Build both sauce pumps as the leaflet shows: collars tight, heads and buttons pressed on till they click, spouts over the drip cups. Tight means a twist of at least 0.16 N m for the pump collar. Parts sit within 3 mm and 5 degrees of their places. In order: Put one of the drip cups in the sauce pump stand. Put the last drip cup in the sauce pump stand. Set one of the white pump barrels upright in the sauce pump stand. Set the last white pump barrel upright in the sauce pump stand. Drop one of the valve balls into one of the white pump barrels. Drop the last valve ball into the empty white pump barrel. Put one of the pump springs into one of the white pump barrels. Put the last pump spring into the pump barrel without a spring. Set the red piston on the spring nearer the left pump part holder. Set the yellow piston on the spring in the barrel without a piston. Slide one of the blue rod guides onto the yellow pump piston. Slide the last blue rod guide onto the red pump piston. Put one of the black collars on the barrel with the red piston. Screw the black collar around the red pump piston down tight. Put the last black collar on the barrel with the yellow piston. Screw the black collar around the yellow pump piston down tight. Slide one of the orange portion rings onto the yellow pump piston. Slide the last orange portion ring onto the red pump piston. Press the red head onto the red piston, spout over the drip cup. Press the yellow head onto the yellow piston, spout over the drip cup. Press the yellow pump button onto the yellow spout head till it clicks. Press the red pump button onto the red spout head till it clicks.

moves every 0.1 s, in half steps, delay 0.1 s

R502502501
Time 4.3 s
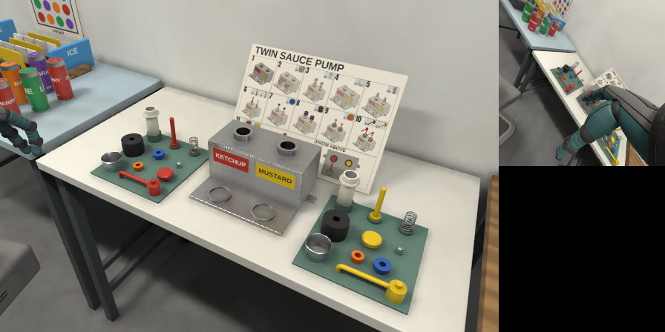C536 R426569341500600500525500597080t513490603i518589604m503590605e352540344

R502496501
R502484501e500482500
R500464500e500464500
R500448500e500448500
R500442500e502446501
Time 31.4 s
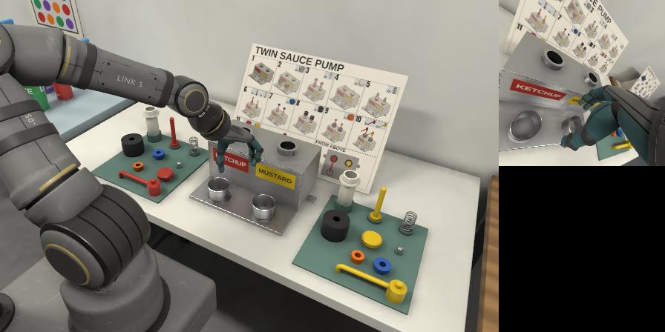C536 R499619414499600500589500545060t512503605i521576606m505576605e418540358

R632478477498464499500
R622486484500468500500e648460473
R608488488501470498500e618482483
R600492492501472498500e587500507
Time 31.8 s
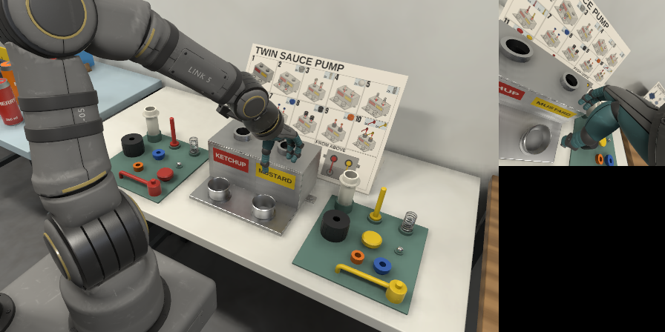C536 R521615410499600499578501563060t512503605i521576606m505576605e446527353

R609496494501470498500e579514531
R622502497501468498500e582530555
R634510505501464498500
R633516512501464498500
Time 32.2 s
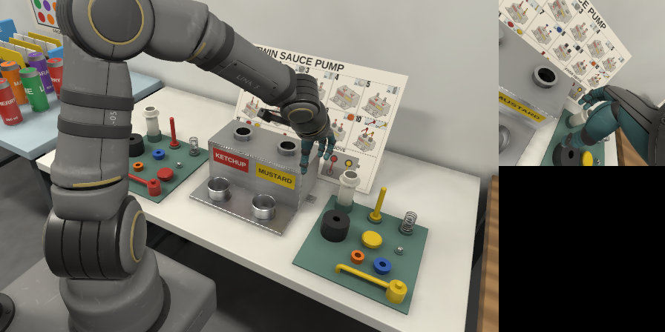C536 R540614410500600499565500576060t512503605i521576606m505576605e461529358

R614522522500470500500
R586524527502476501500
R548518521
R522512511501494498500
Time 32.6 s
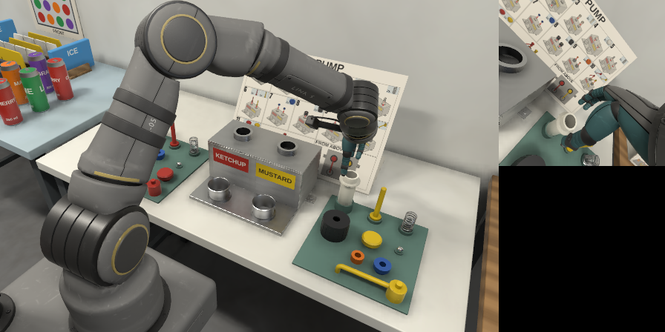C536 R558617414499600500550501586060t512503605i521576606m505576605e477539369

hold
hold
hold
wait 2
R501524498t500504500i499496500m500495500
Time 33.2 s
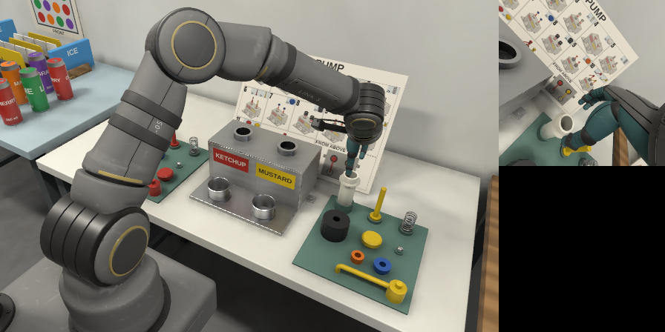C536 R560618415500600500549500587060t512503605i521576606m505576605e480541370

R500544500
R500556500i500496500m500495500
R500546500t500503500i500496500m500497500
R500528500t500503500m500498500
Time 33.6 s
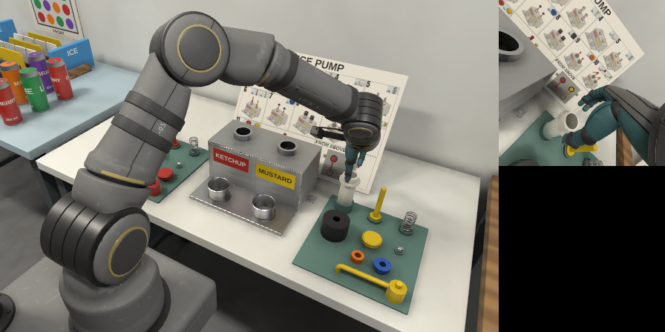C536 R560623415500600500549500587053t512506605i520572606m505571605e482543371

R501514498t500503500
Rt500503500m500497500
Rt500501500i500499500m500499500
Rt500502500m500499500
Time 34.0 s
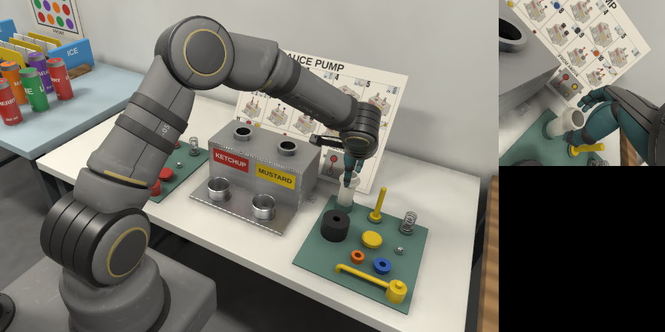C536 R560627415500600500549500587046t513510605i520569606m505568605e483544371

Ri500497500m500497500
Rt500504500i500495500m500495500
Rt500504500i500495500m500495500
Rt500504500i500495500m500495500
Rt500504500i500494500m500495500
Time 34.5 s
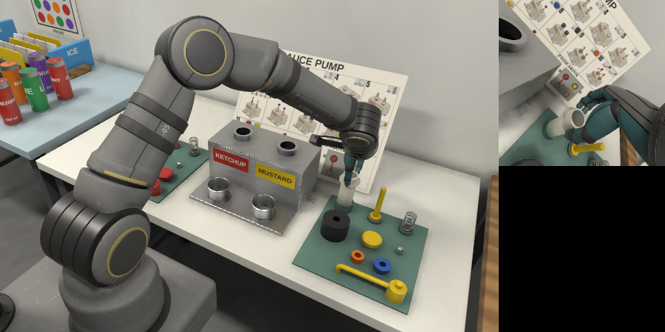C536 R560627415500600500549500587037t513513605i520564606m505563605e483544371

Rt500505500i500494500m500495500
Rt500505500i500494500m500495500
Rt500500499m500494500
Rt501507499i500496499m500497499
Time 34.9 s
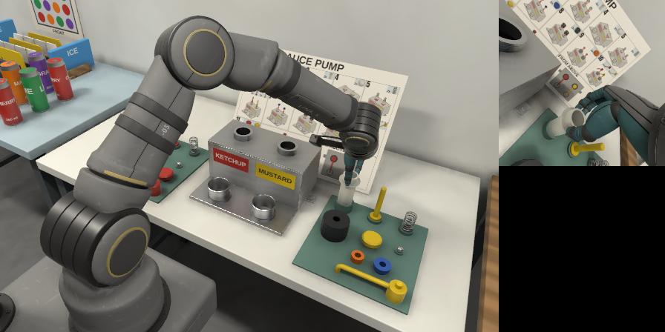C536 R560627415500600500549500587029t513516605i520558606m505558606e483544371

Rt501516496i499494498m500495497
Rt502520496i499493498m500495497
Rt501515497i499494498m500495498
Rt501513497
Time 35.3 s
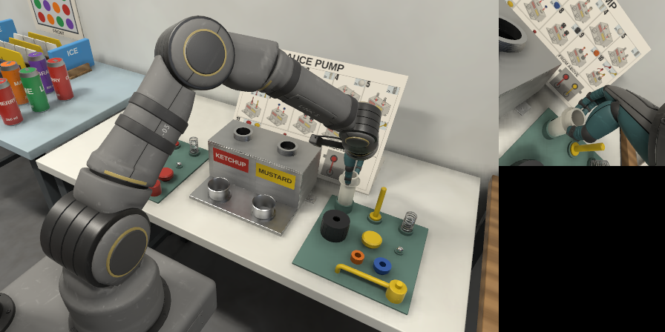C536 R560627415500600500549500587027t513518604i520558606m505557605e483544371

Ri499493498
hold
hold
R500484500
R500464500
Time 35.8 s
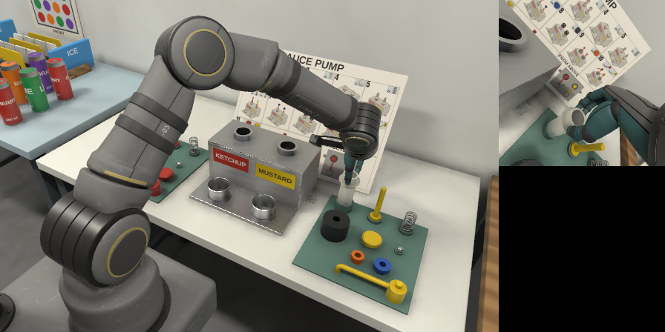C536 R560627415500600500549500587027t513518604i520558605m505557605e483544371

R499442502
R497430503
R486412509e467474490
R474396515e455468485
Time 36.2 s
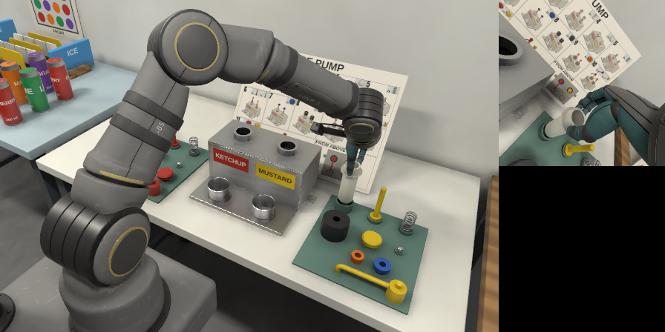C536 R560618415500600500549500587027t513518604i520558605m505557605e480541370

R451392526e442462481
R432400536t501514497m500494498e437462475
R412420546t501516496i499491498m500493497e434462472
R400438554t501517496m500492497e434468469
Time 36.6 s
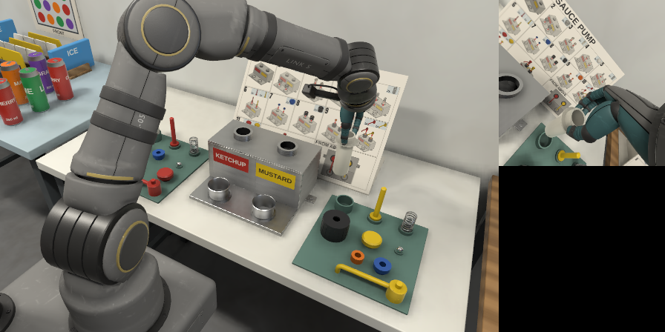C536 R553600419501600500549500587027t513518604i520558605m505557605e471535366

R392458557t501518495i499490497e438472470
R391476559e444478473
R410498549e458486482
R433512537
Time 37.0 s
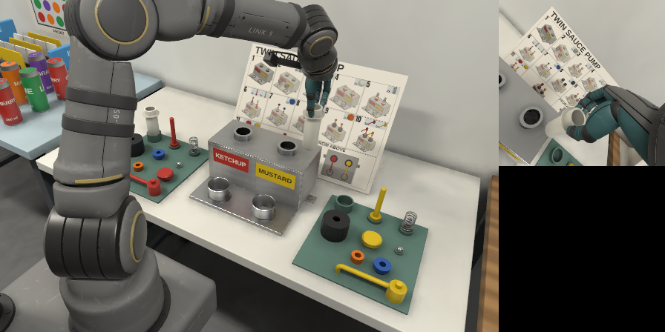C536 R534591428501600500549500587026t513518604i520558605m505557605e460530361

R463516521
Rt501515497i499492498m500493498
Rt501512498i499493499m500495499
hold
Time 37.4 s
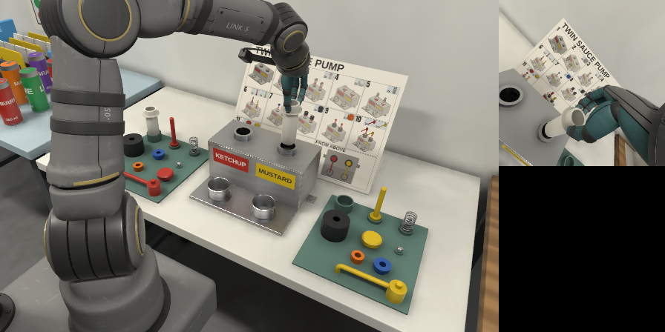C536 R525593433500600500549500587027t513518604i520558605m506557605e456529360

Rt501513497m499495498
hold
R501504498
R501508496
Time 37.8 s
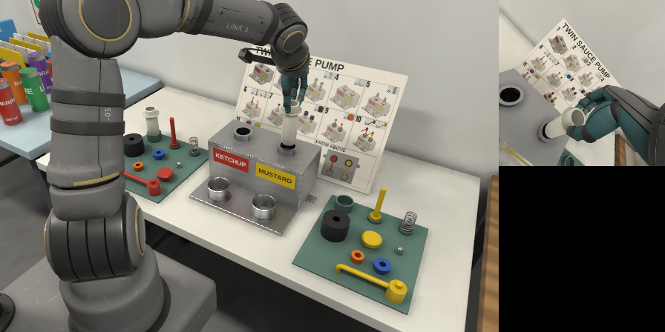C536 R525593433500600500549500587027t513518604i520558606m505557605e457529360

R501512496
R501514498
R500516500
R500516500
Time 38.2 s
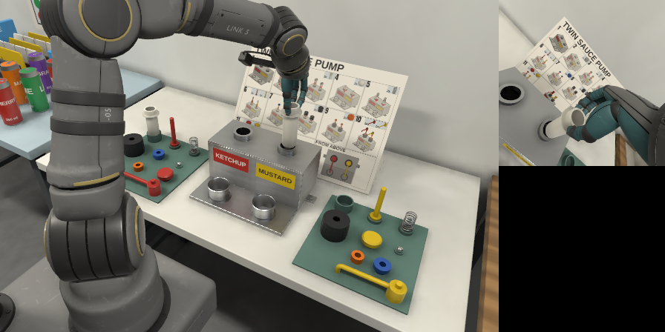C536 R526594432500600500549500587027t513518604i520558606m505557605e457529359

R500516500
R500514500
R501512498
R501512498t501515497i498492498m500494498
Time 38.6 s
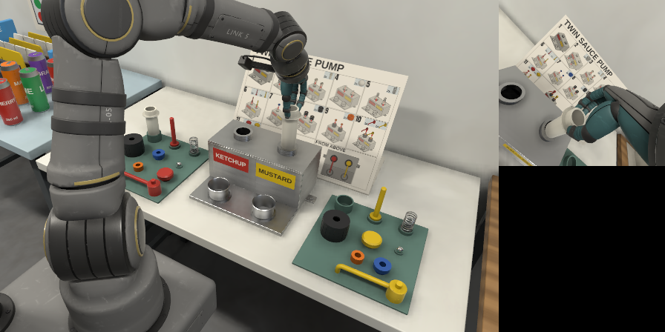C536 R525596433500600500549500587027t513518604i520558606m505557605e457529360

Rt501516496i498491497m500493498
Rt501518495i498490497m500492497
hold
R503510500
R501502498
R501494498
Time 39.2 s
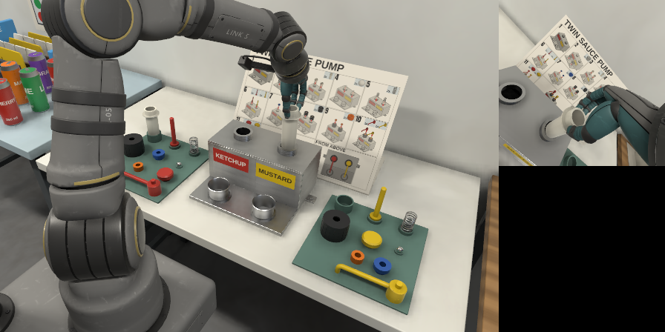C536 R525596433500600500549500587027t513518604i519558605m505557605e457529360

R501486498
R501480498t501515497i499491498m500494498
R502484501t501512498i500493498m500495499
hold
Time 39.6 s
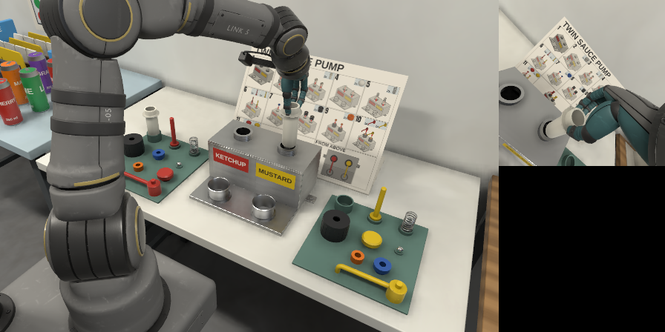C536 R526593432500600500549500587027t513518604i519558605m505557605e457529359

hold
hold
R500506500
R499510502
R499514502
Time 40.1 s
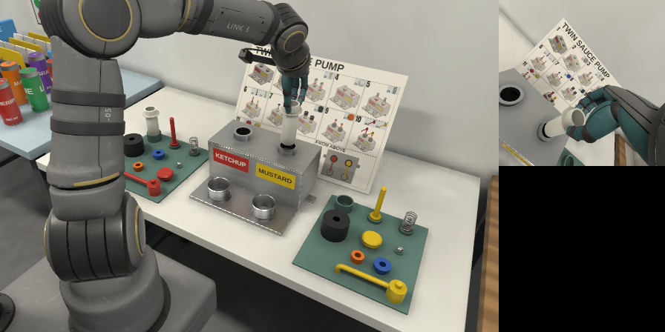C536 R526593433500600500549500587027t513518604i520558605m505557605e457529359

R499514502
R500514500
R500514500
R502516501
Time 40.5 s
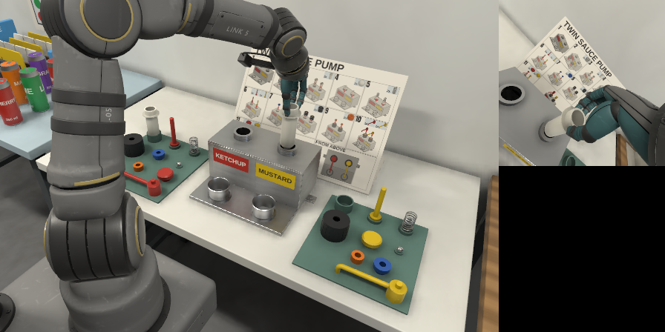C536 R525595433500600500549500587027t513518604i520558605m505557605e457529360

R502516501
hold
hold
Rt501514497
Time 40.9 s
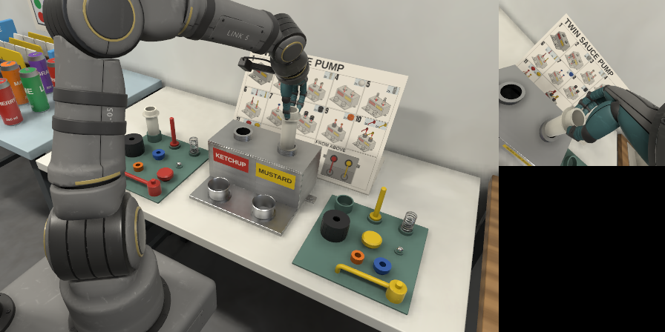C536 R526597433500600500549500587027t513518604i520558605m505557605e457529360

Rt501516496i499492498m500494498
Rt501518496i498491498m500493498
Rt501519495i498490498m500492497
R500496500
R500488500
R500480500t502515497i499491498m500494498
R500478500t501512497i499493498m500495498
R501484498
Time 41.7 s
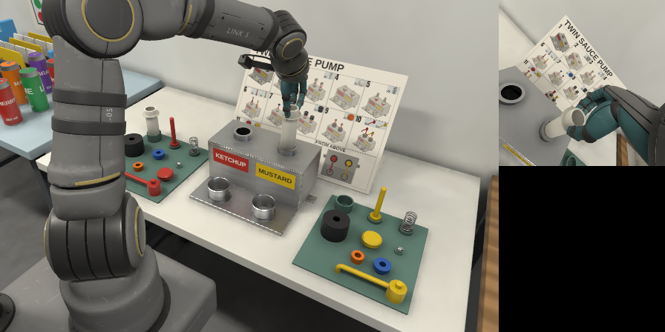C536 R525595433500600500549500587027t512518604i520558605m505557605e457529360

hold
hold
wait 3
R499506502
R497510503
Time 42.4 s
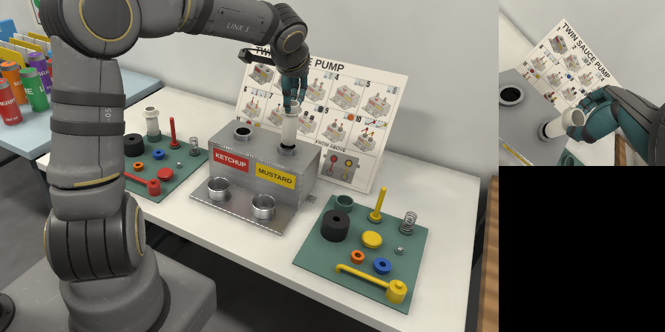C536 R525593433500600500549500587027t513518604i519558605m505557605e457529359

R497514503
R499516502
R500516500
R501516498
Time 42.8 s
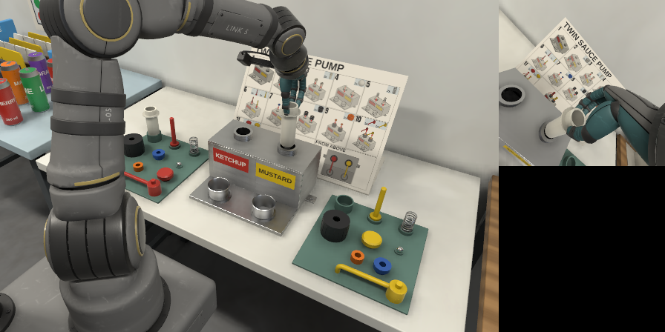C536 R525594433500600500549500587027t513518604i519558605m505557605e457529359

R501514498
R500514500
hold
hold
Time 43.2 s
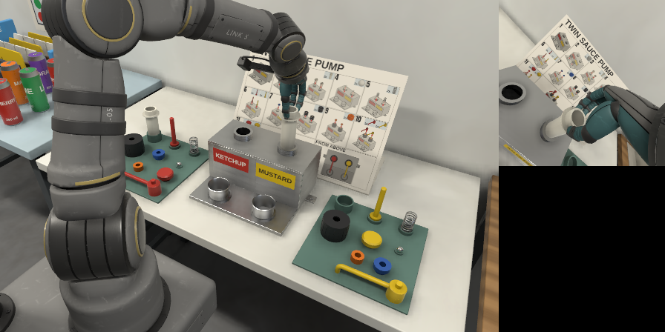C536 R525597433500600500549500587027t513518604i519558605m505557605e457529360

hold
hold
R503524500
R504546498
R504568498
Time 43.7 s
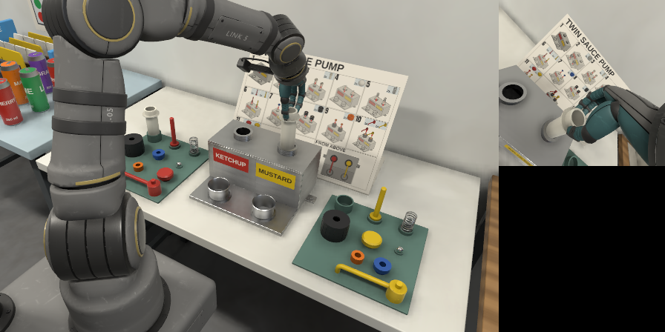C536 R525598433500600500549500587027t513518604i519558605m505557605e457529360

R504570498e510512525
R503570500e510514525
R503564500e512514523
R501552498
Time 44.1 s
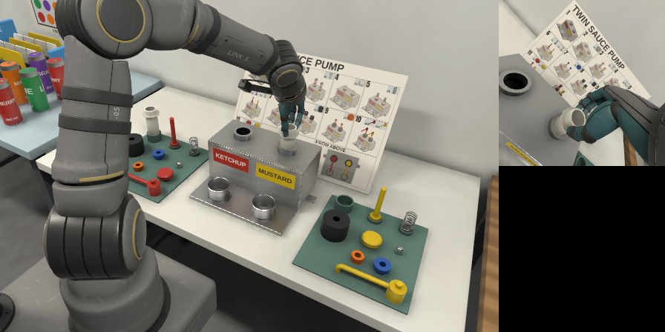C536 R525609433500600500549500587027t513518604i519558605m505557605e459531364

R501536498
hold
R500508500
Rt501514497
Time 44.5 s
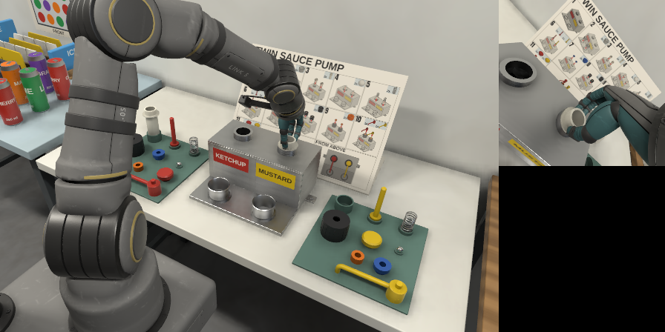C536 R526616433500600500549500587027t512517604i519557605m505557605e461533366

Rt501516497i500492498m500494498
Rt501518496i499491498m500493498
R500502500t501519496i499490498
hold
Ri499490497
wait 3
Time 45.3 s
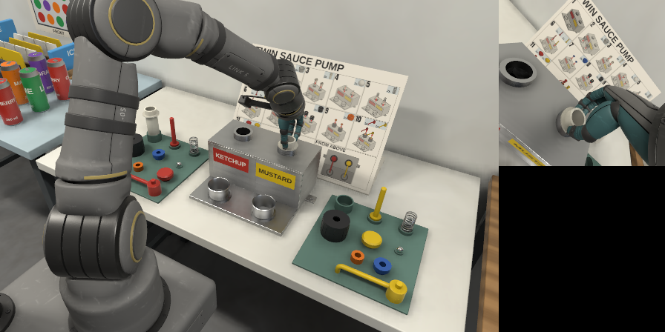C536 R526616433500600500549500587026t512518604i520558605m505557605e461533366

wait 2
Rt502517496
Rt501508498i499496499m500496499
Rt500499500i500501500m500501500
hold
Rt500499500i500501500m500502500
Rt500498500i500502500m500502500
Rt500497500i500503500m500503500
Rt500495500i500507500m500507500
Rt500497500m500508500
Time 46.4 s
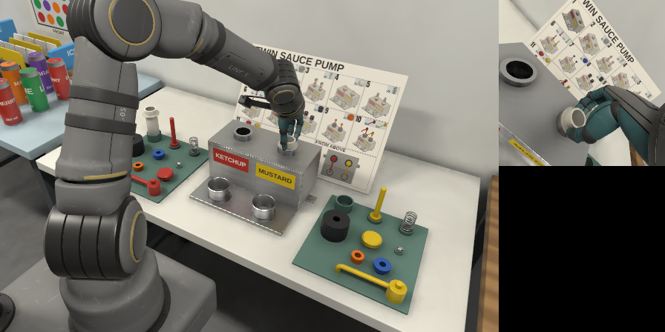C536 R526616433500600500549500587033t512515604i520561605m505560605e461533366

Rm500507500
Rt501500500m500502500
hold
Rm500499500
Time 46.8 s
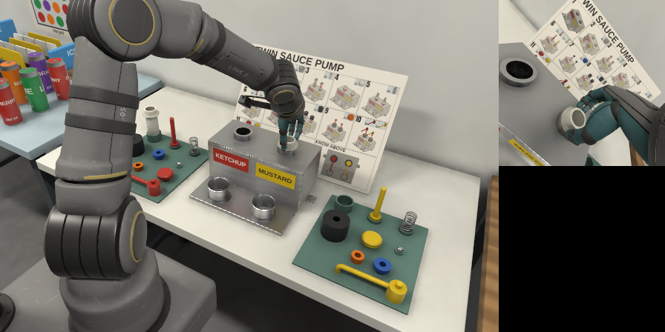C536 R526616433500600500549500587042t513512604i520567605m505567605e461533366

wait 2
R500484500t500498500i500502500m500501500
R495468503
R476464516
R450476530m500501500
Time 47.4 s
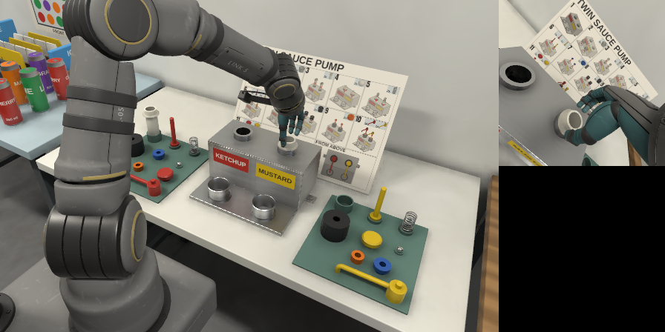C536 R525612433500600500549500587045t513511604i520568605m505568605e460532365

R421488548
R399494558
R387500566
R383504568e435514517
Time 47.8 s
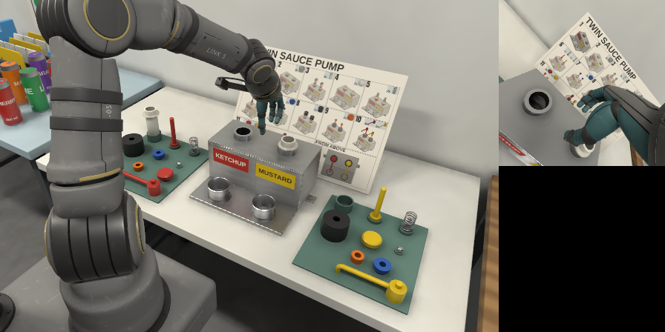C536 R511610441500600500549500587046t513510604i520568605m505569605e453531364

R384506569e431522522
R386508568e429528523
R386508568502500501500e432532523
R386510568e432536523
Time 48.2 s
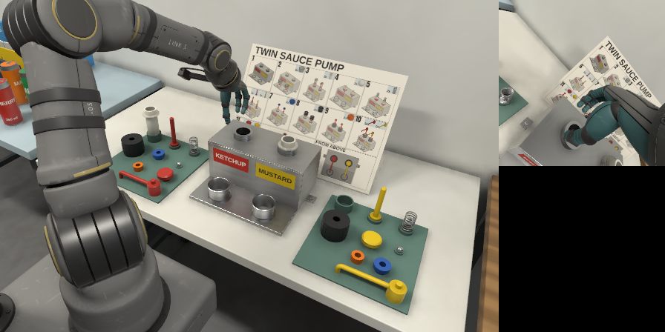C536 R491610453500600500549500587046t513510604i520568605m505569605e442534367

R384510566e434542524
R383512568
R384512566
R386514568
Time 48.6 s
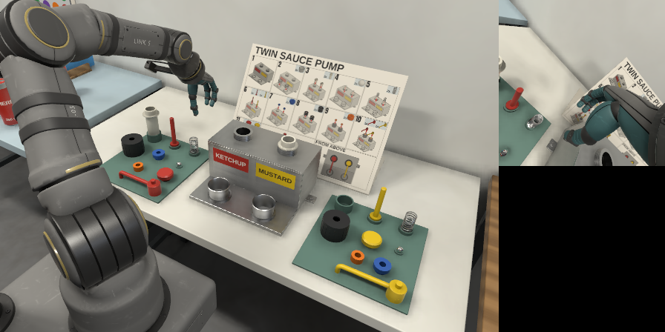C536 R471612465500600500550500587046t513510604i520568605m505569605e430541372

R386514568
R386516568
R386518568
R391520564
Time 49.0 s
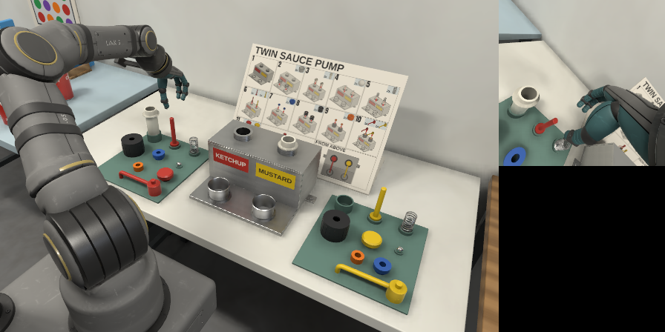C536 R450614476500600500550500587046t513510604i520568605m505569605e422552377

R407524555
R431524540
R461518524
hold
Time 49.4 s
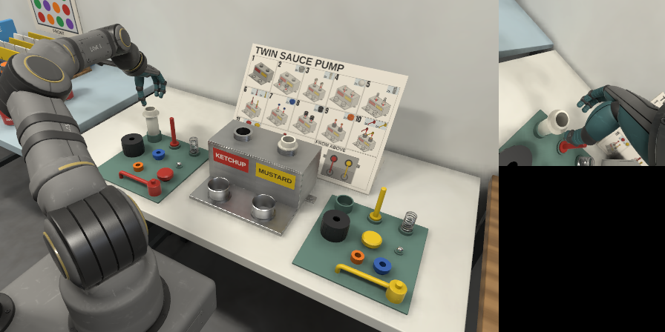C536 R435617485500600500550500587046t513510604i520568605m505569605e419563383

hold
hold
R502524501
R500544503e493522505
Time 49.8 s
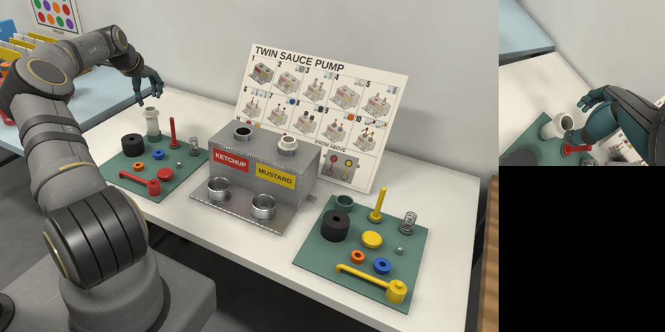C536 R433618486500600500549500587046t513510604i520568605m505569605e420565384

R500554503e492526506
R500546500e492522503
hold
R501514498
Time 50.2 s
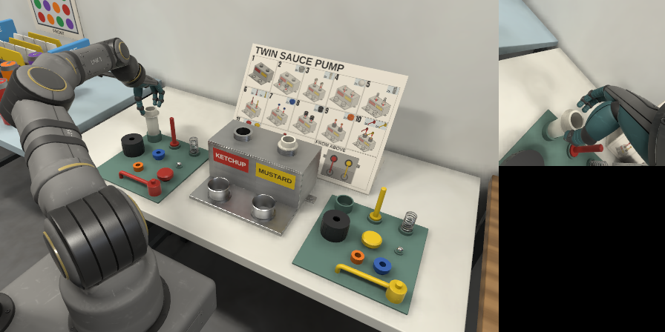C536 R433626487500600500549500587046t513510604i520568605m505569605e418568384

hold
hold
Rt500505500i500495500m500495500
hold
Rt500505500i500495500m500495500
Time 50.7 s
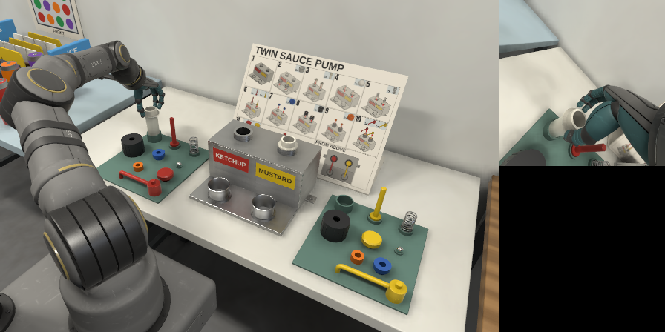C536 R433627486500600500549500587044t513511604i520567605m505568605e418569384

Rt500504500i500495500m500495500
Rt500504500i500495500m500495500
Rt500504500i500495500m500495500
Rt500504500i500495500m500495500
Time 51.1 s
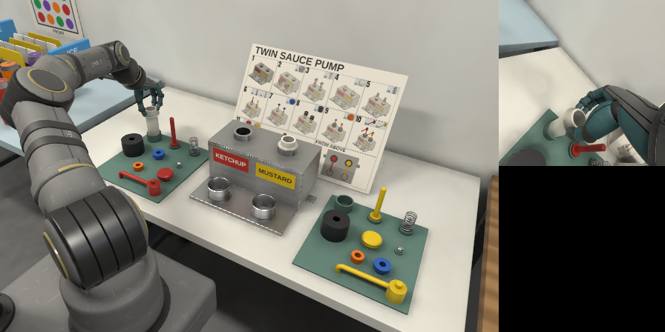C536 R433627486500600500549500587031t513517605i520561605m505561605e418569384

Rt500499500i500495500m500501500
Rt500505499i499498499m500498499
Rt501513497i499496499m500495498
Rt502521495i499493498m500491497
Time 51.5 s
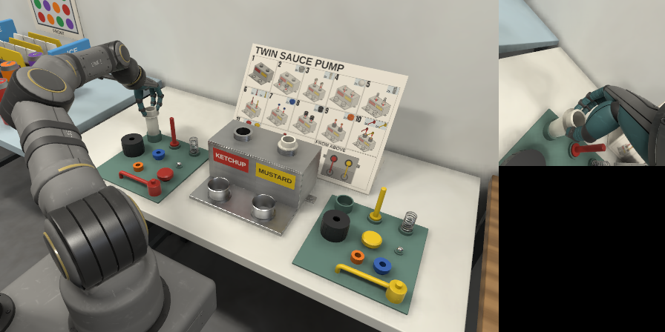C536 R433627486500600500549500587029t513516605i520557605m505559605e418569384

Rt502520495i499492498
Ri499490498m500490497
hold
hold
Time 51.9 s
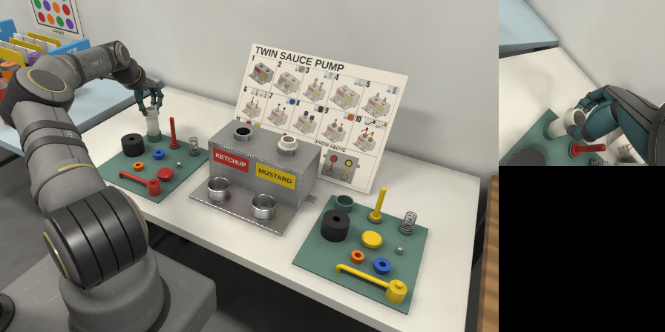C536 R433627486500600500549500587026t513519604i520558605m505559605e418569384

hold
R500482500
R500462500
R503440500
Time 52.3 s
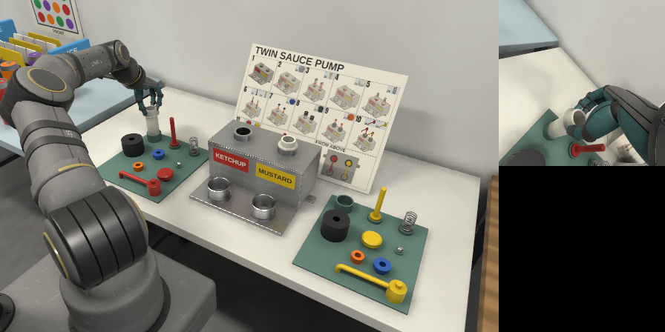C536 R433625487500600500549500587026t513519604i521557606m506558605e418569384

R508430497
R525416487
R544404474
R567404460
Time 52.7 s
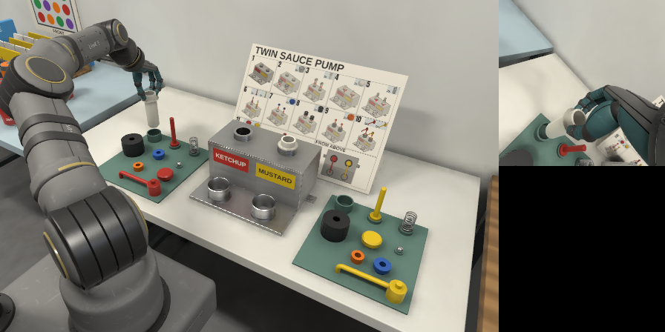C536 R435612485500600501549500587026t513519604i521557606m506558605e420564383

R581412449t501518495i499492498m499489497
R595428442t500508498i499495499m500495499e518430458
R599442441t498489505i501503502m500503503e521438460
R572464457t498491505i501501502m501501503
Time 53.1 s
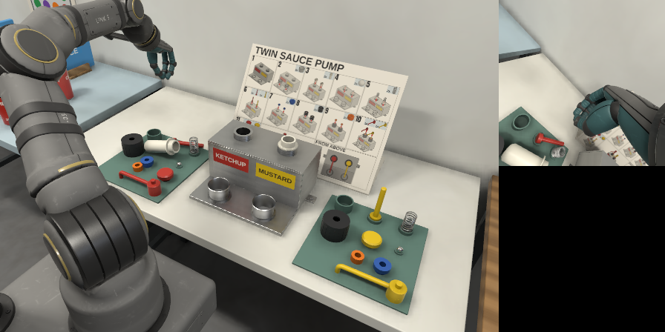C536 R449597477500600501549499587000t514538600i519547603m505547602e423551376

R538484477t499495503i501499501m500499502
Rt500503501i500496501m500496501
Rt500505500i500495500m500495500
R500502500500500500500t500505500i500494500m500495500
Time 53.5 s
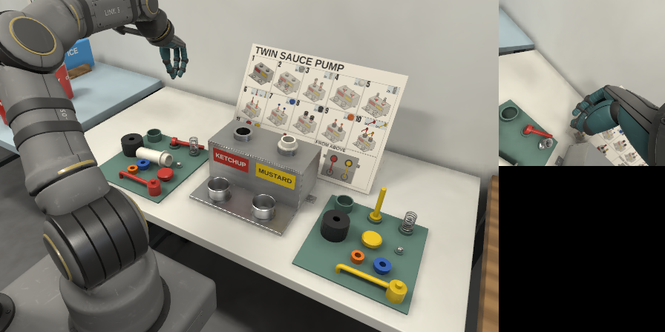C536 R456594473500600501549500587003t513532605i520547606m505547605e425546373

Ri500497499m500499499
R500502497t500502499m500500499
R497498495500500503500t500494500i501507500m500508500
R492504488503500505500t500482500i502517501m500517501
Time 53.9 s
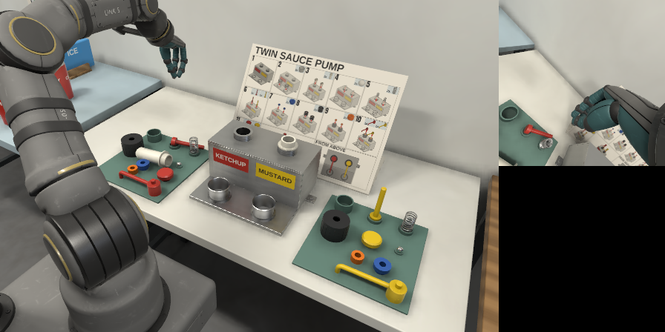C536 R456594473500600501549500587000t513535604i520543605m505545605e425546373

R484528476508498512500t500477501i500519501m500522501
R478560465510498519500t500482500i500518500
R473590455513496525500i498511499
R468604451513498527500i499506499
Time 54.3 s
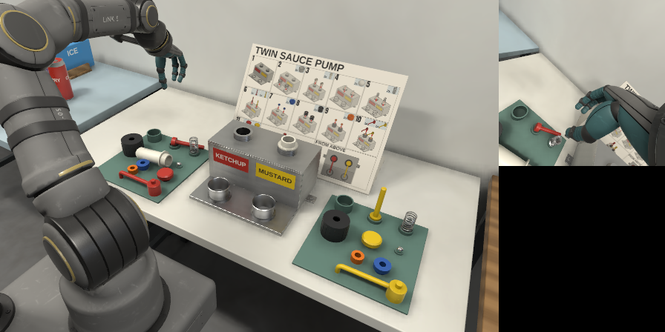C536 R453599469492600505548500587040t513513605i521564606m505567606e424542369

R470612450515496529500
R471606454513498527500
R482578466511498520500
R487548478507500514500
